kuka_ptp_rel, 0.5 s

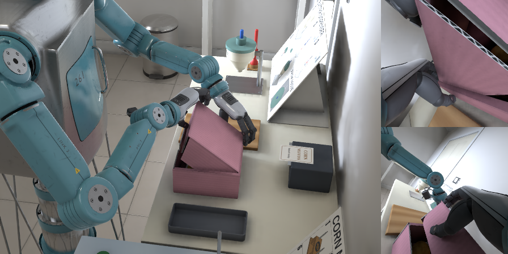R joints 39 22 -75 113 4 -33 45, 374 122 988, 24 54 -80, 49 65 58, 67, tips 16 6 124, 21 88 125, 4 87 125. L joints 21 36 -36 99 43 -40 -5, 495 160 883, 21 -15 -97, -77 59 -26, 46, tips 15 -17 124, 20 -78 125, 4 -77 125. Torso joints 392. Base. Camera 518 -1046 1785, -11 81 -58, 99 13 0

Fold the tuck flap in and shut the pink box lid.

R: PTP_REL {A1 -0.86, A2 0.89, A3 0.00, A4 -0.80, A5 -0.21, A6 2.41, A7 -0.04}
R: GRIP(66.8)
R: SET_thumb({thumb_x -1.1, thumb_y 0.3, thumb_z 0.2})
L: GRIP(45.2)
L: SET_index({index_x 0.9, index_y 0.5, index_z 0.1})
